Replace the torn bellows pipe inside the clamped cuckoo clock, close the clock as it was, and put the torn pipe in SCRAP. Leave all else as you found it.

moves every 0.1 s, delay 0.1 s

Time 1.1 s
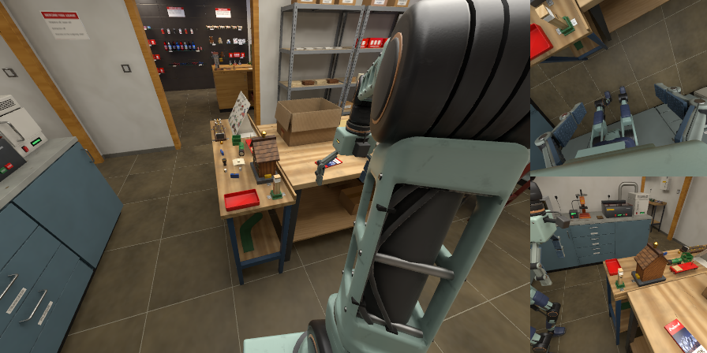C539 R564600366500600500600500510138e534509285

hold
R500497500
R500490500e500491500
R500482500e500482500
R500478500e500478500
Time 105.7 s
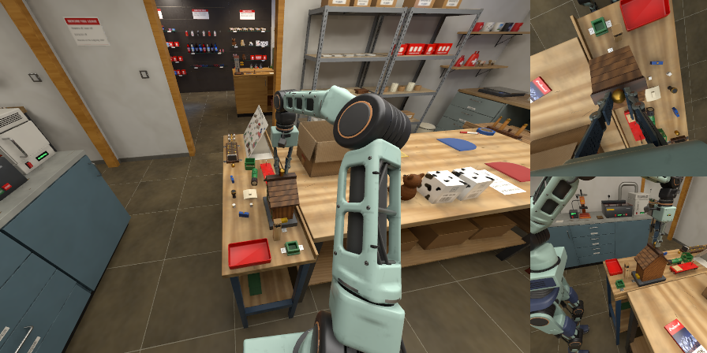C539 R519617408500600500400500502026e545534325

R499500500500550500500
R499500500500553500500
R499500500500554501500
R499500500500554500500
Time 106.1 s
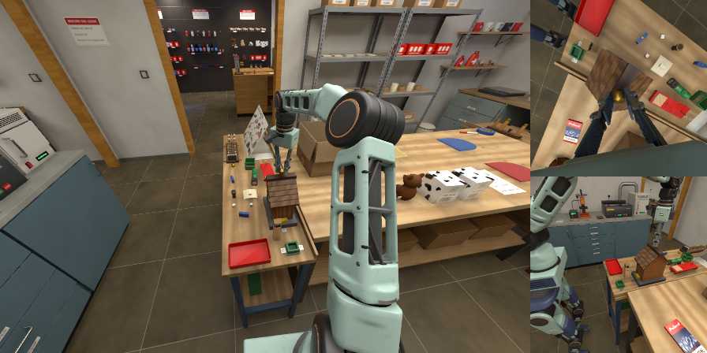C539 R519617408500600500431500573026e540532324

R499500500500554500500
R499500500501554500500
R499500500500555500500
R498500500500555500500
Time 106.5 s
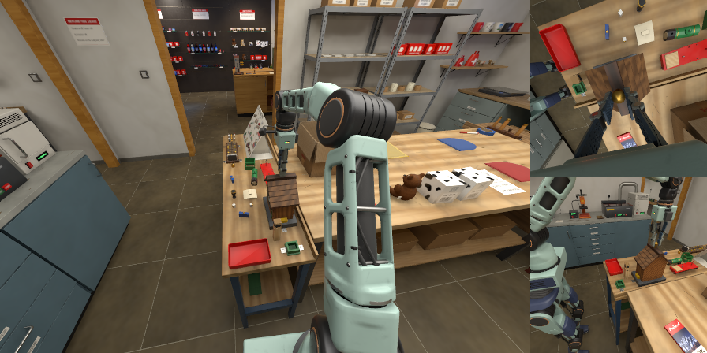C539 R519617408500600500517500599026e535531323

R498500500501555500500
R498500501500554500500
R498500501500554500500
R498500501501554500500
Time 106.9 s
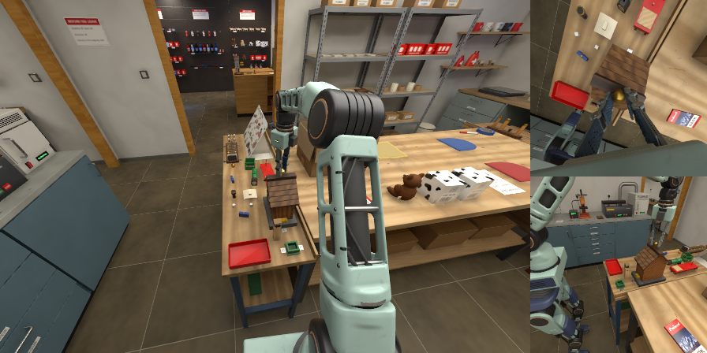C539 R519617408500600500578500563026e531530322

R498500501501555500500
R498500501500554500500
R499500501500554500500
R499500501501554500500
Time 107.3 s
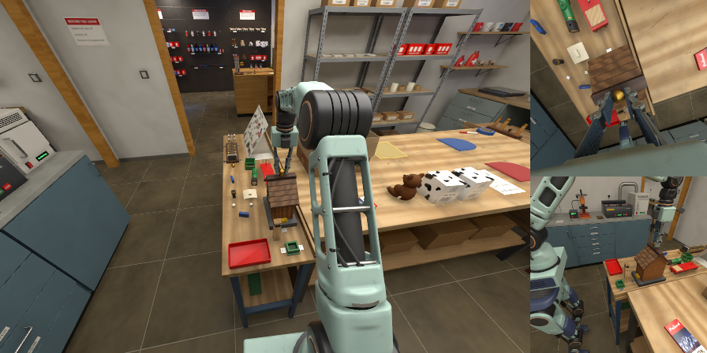C539 R519617408500600500599500485026e526530322

R499500501500555500500
R499500501500555500500
R499500501500554500500
R499500501500554500500
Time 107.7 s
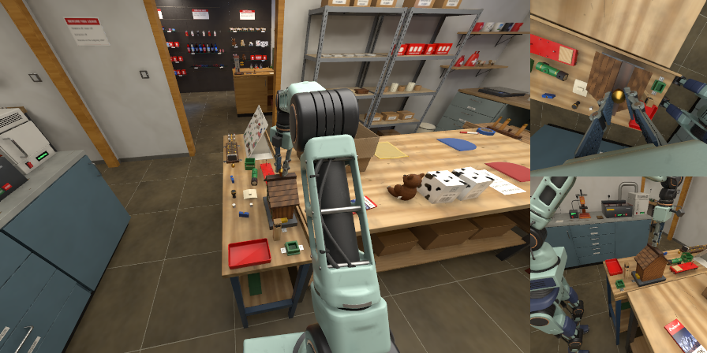C539 R519617408500600500555500417026e521530321

R499499501500554500500
R499499501500555500500
R499499501500555500500
R499499500500555500500
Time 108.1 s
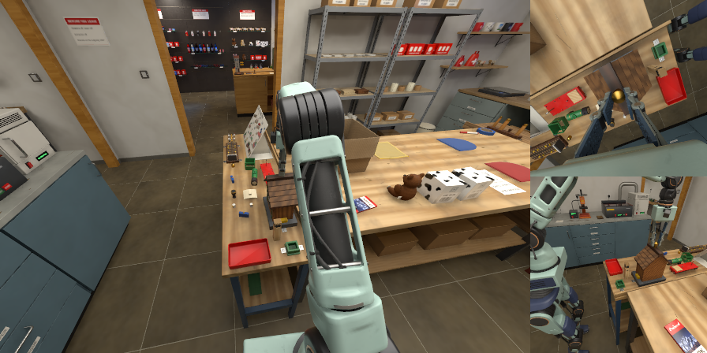C539 R519617408500600500476500403026e517531321

R499499500500555500500
R499499500499554500500
R499499500499554500500
R498499500500554500500
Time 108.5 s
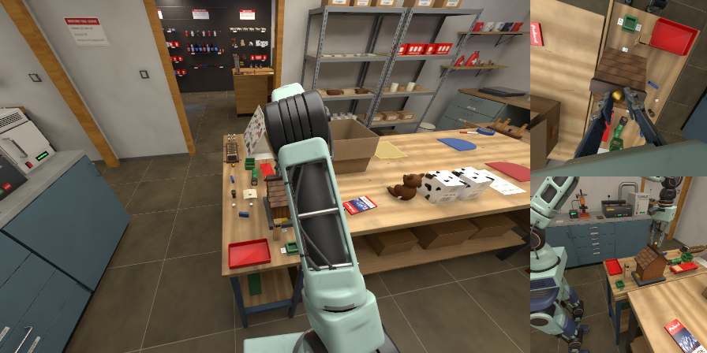C539 R519617408500600500412500452026e512532321

R498499500500550500500
R498499500500531501500
R498499500500511500500
hold
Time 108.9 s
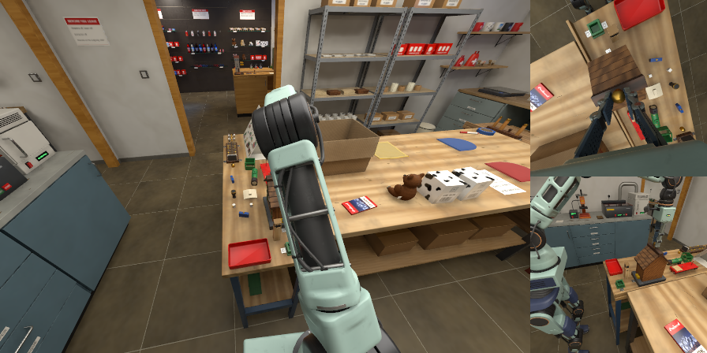C539 R519617408500600500400500499026e508533321

hold
R498499500500497501512
R498499500500493501500
R498499500500483500500
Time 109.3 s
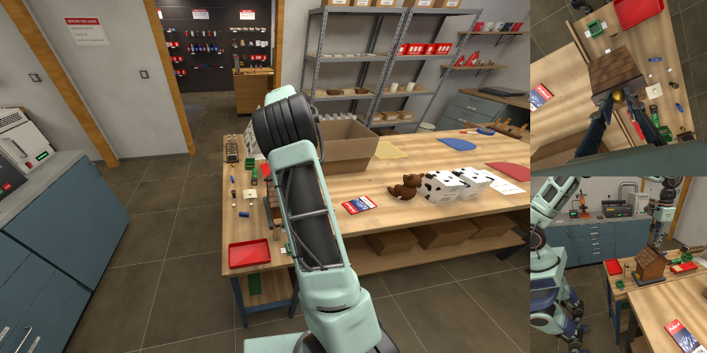C539 R519617408500600500400500492038e509533321

R501501500500472499500
R501501500500459500500
R501500499500450500500
R501499500500446500500
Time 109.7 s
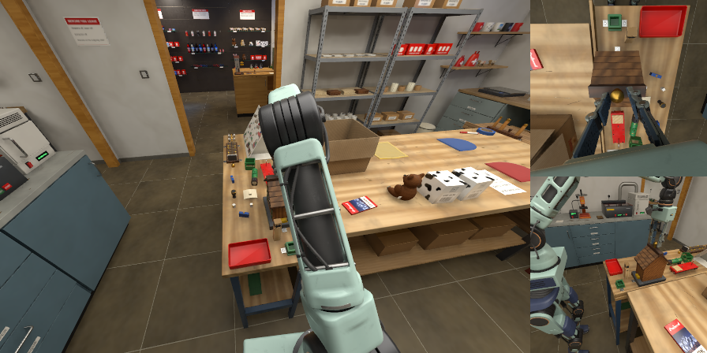C539 R519617408500600500426500433038e512532321

R500500500500446500500
R500501500500446500500
R500500500500446500500
R500499500500446500500
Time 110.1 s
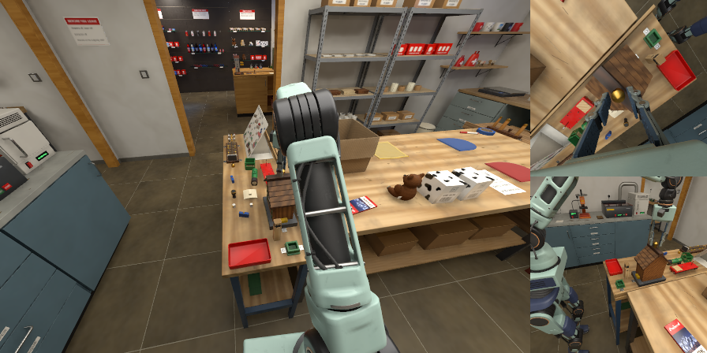C539 R519617408500600500489500401038e517531321

R501499500500446500500
R501500500500445500500
R500501500500446500500
R500500500500446500500
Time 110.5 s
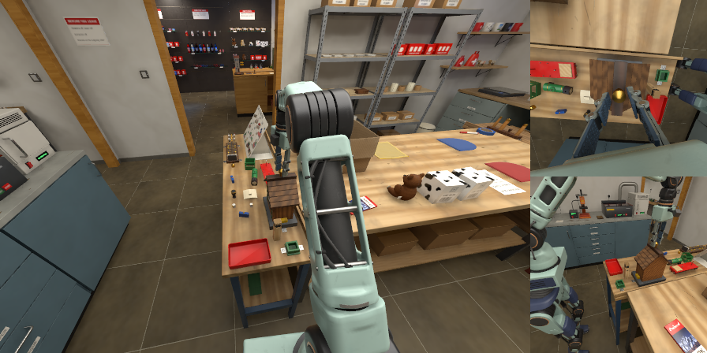C539 R519617408500600500573500432038e522530321

R500500500500445500500e515499501
R500500500500446500500
R500500500500447500500
R500500500500446500500
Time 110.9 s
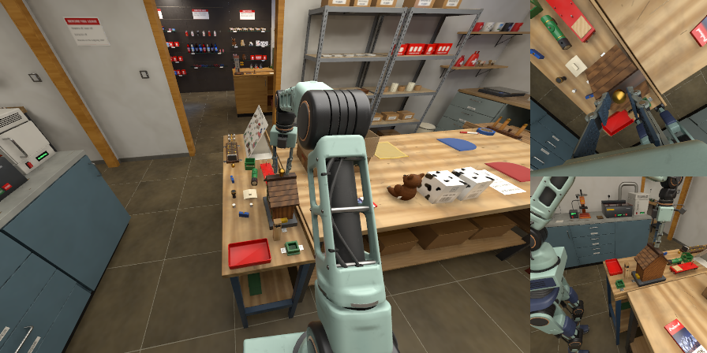C539 R519617408500600500600500498038e528530321

R500500500500445500500
R500500499499445500500
R500500499499445500500
R500501500500446500500
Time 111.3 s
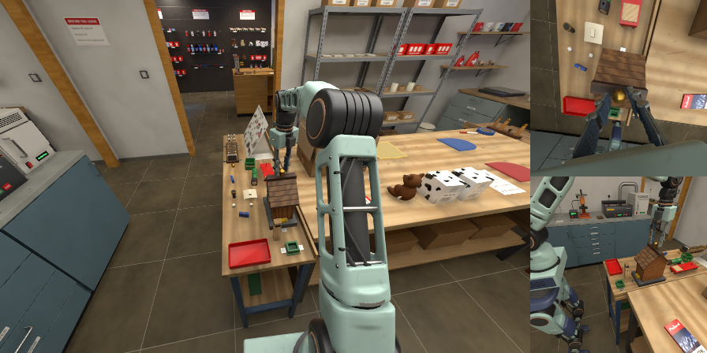C539 R519617408500600500569500572038e532530322

R500500501500445500500
R500500500500446500500
R500500500500446500500
R500500500500447500500
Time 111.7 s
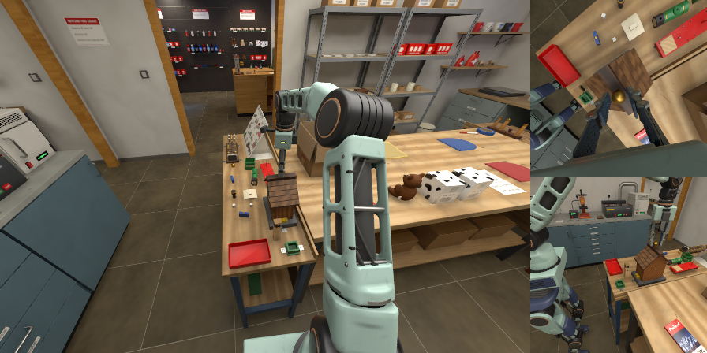C539 R519617408500600500493500600038e537531323

R500500500500446500500
R501500500500446500500
R501500500500446500500
R500500500500446500500
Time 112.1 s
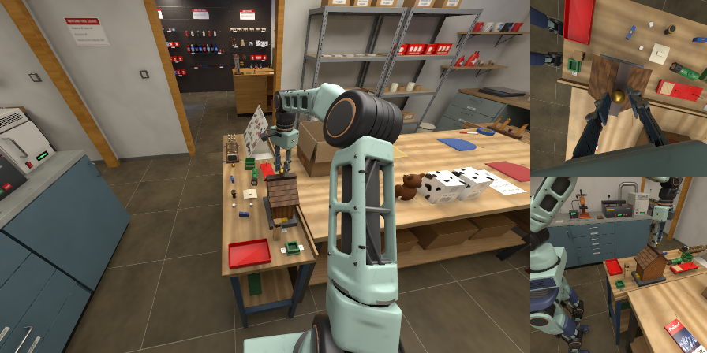C539 R519617408500600500422500563038e541533324

R500500500500445500500
R500501500500446500500
R500501500500450500500
R500500500500468500500
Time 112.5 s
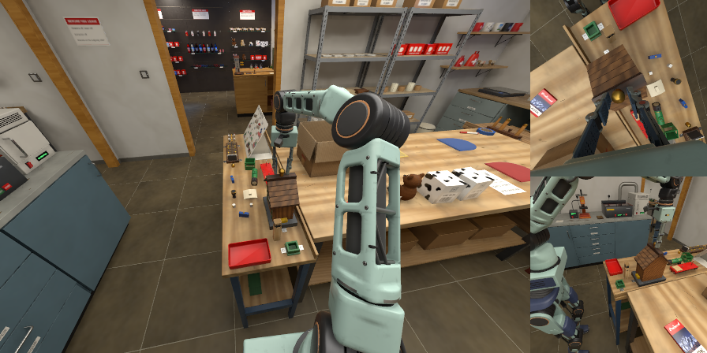C539 R519617408500600500401500487038e546535325

hold
hold
hold
R500500500500502500462
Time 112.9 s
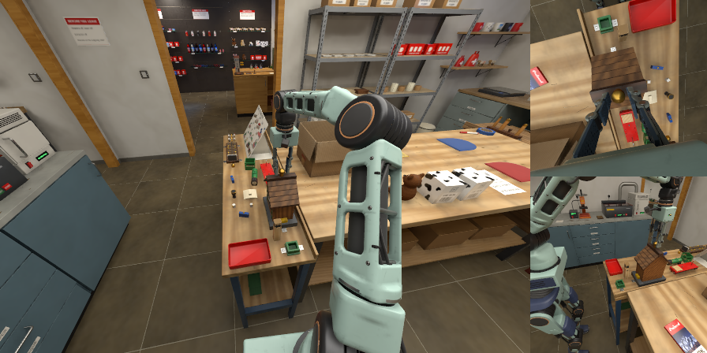C539 R519617408500600500402500478038e546535325

R500500500500506500500
R500500500500516500500
R500500500500528500500
R500500500500541500500
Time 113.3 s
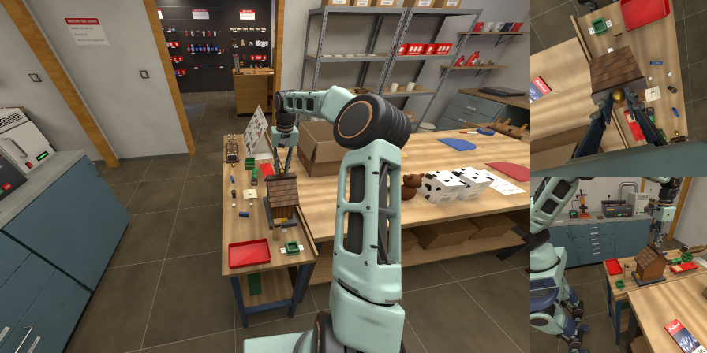C539 R519617408500600500400500510026e545534325

R499500500500550500500
R499500500500554500500
R499500500500554500500
R499500500500554500500
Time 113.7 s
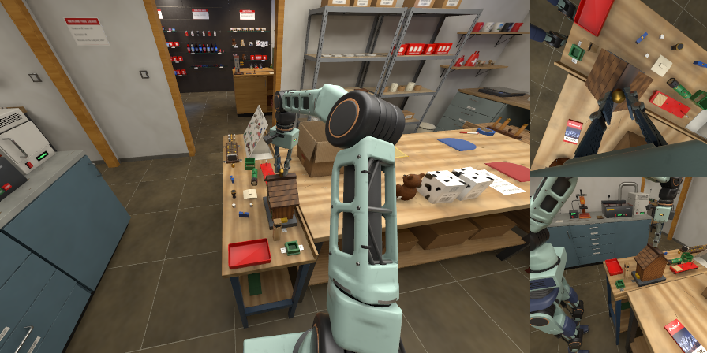C539 R519617408500600500431500572026e540532324

R499500500500554500500
R499499500500554500500
R499499500500554500500
R498499500500555500500
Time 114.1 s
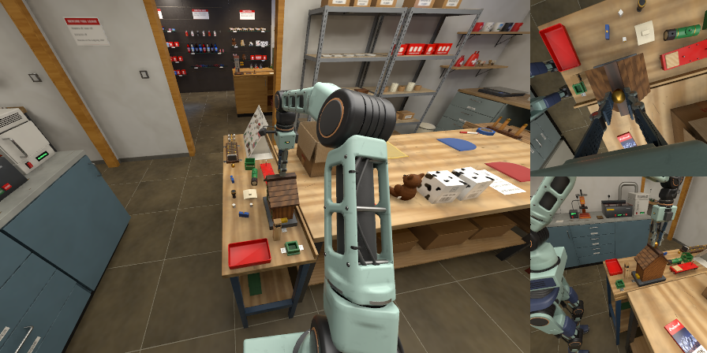C539 R519617408500600500517500599026e535531323

R498499501500554500500
R498499501500554500500
R498499501500555500500
R498499501501554500500
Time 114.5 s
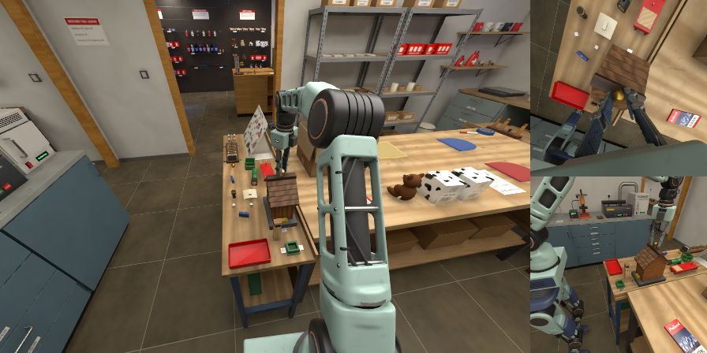C539 R519618408500600500579500562026e530530322

R498499501501554500500
R498499501500555500500
R498499501500554500500
R499499501500554500500
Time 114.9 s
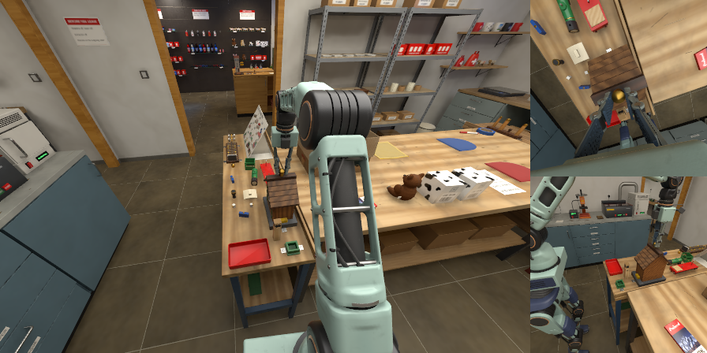C539 R519618408500600500597500474026e526530322

R499499501500555500500
R499499501500554500500
R499499501500554500500
R499499501500554500500
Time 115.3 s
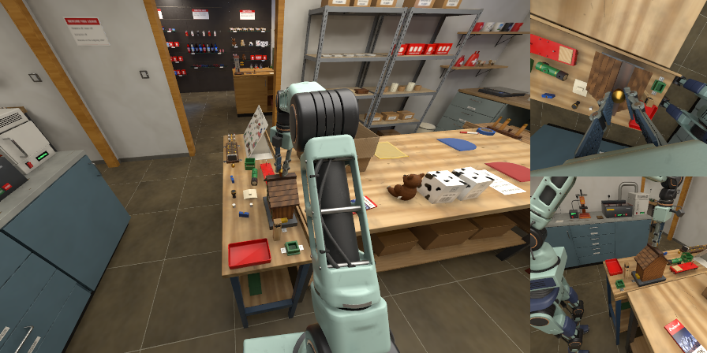C539 R519618408500600500555500417026e521530321

R499499501500554500500
R499499501500554500500
R499499501500554500500
R499499500500555500500
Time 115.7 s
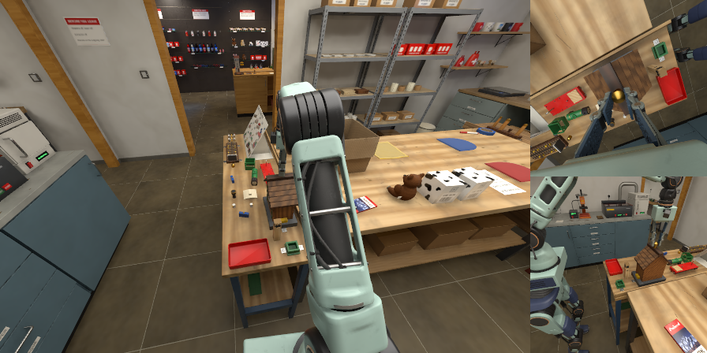C539 R519618408500600500476500403026e517531321

R499499500500554500500
R499499500499554500500
R498499500499555500500e493504501
R498499500499554500500
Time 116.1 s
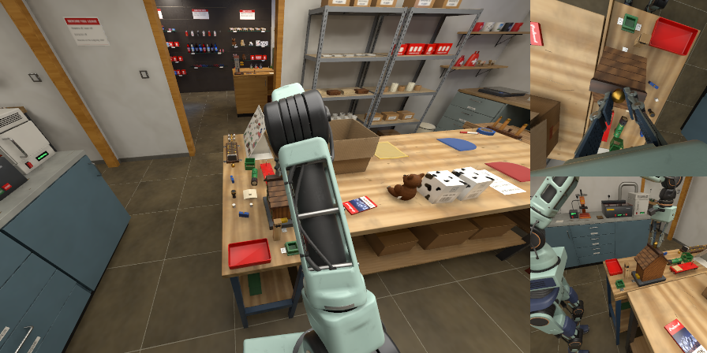C539 R519617408500600500412500452026e512532321

R498499500500550501500
R498499500500532500500
hold
hold
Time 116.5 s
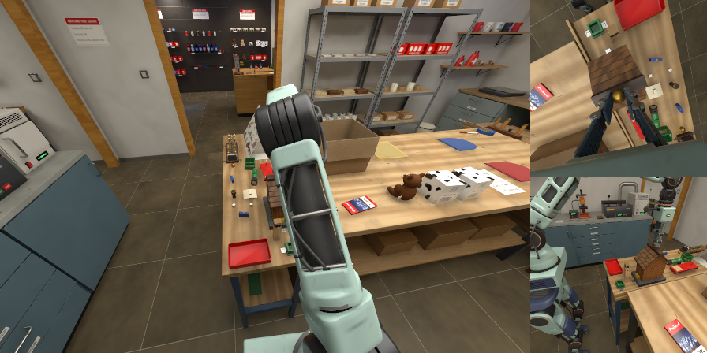C539 R519617408500600500400500499026e510533321

hold
R498499500500498501512
R498499500500494501500
R498499500500483500500
R500500500500471499500
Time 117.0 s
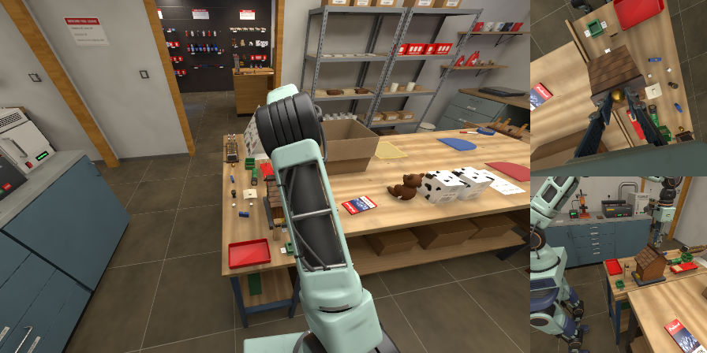C539 R519617408500600500400500492038e511532321

R501500500500459500500
R501500499500451500500
R501500500500446500500
R500500500500445500500
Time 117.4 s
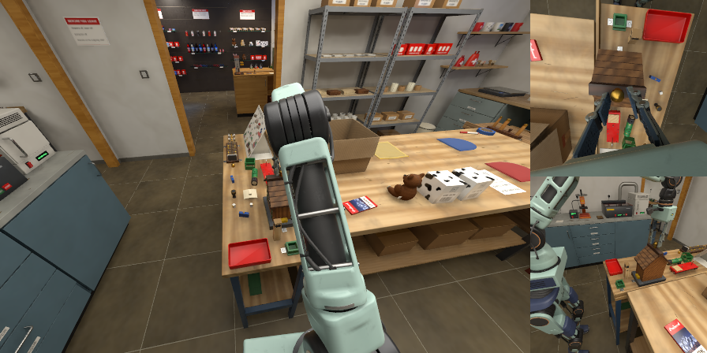C539 R519617408500600500433500426038e515531321

R501500500500446500500
R501500500500446500500
R500500500500445500500
R500500500500446500500
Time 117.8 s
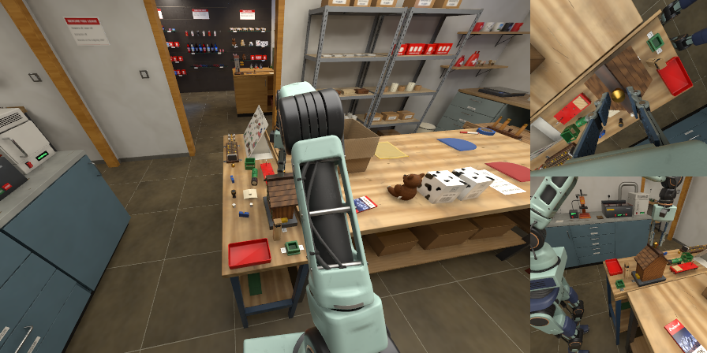C539 R519617408500600500500500400038e520530321

R500500500500446500500
R500500500500445500500
R500500500500445500500
R500500500500446500500
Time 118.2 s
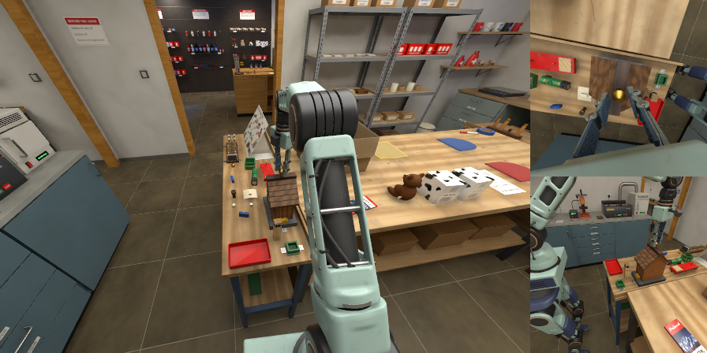C539 R519617408500600500580500440038e524530321

R500500500500446500500
R500500500500445500500
R500500500500446500500
R500500500500446500500
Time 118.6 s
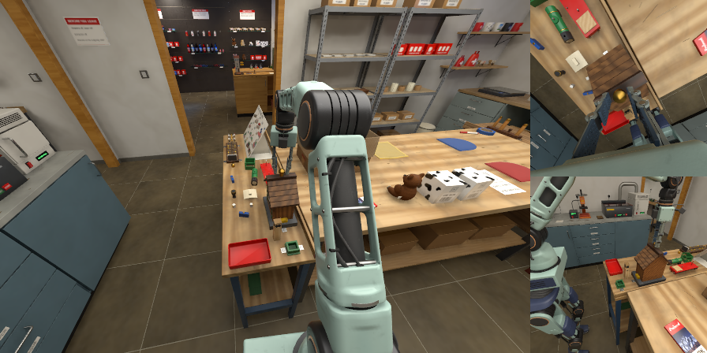C539 R519617408500600500598500518038e528530322

R501500500500446500500
R501500500500445500500
R500500500500445500500
R500501500500445500500
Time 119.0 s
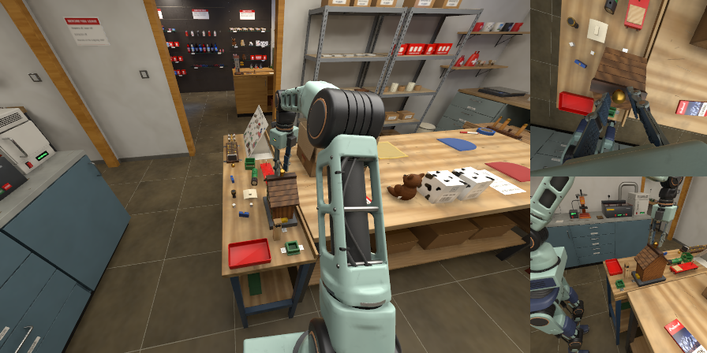C539 R519617408500600500553500585038e533530322

R500501500500445500500
R500500500500447500500
R500499500500446500500
R500500500500445500500
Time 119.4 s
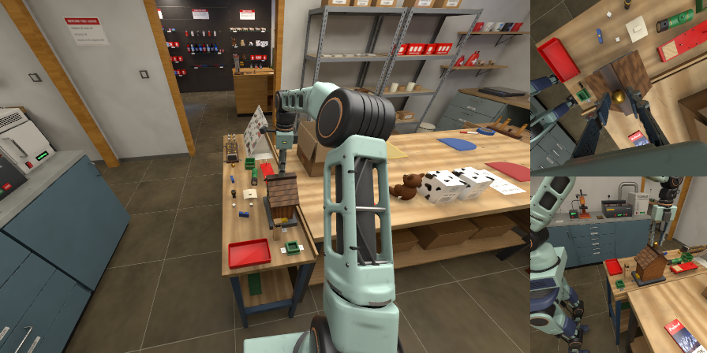C539 R519617408500600500473500596038e538531323

R500500500500446500500
R500500500500445500500
R500500500500446500500
R501500500500446500500
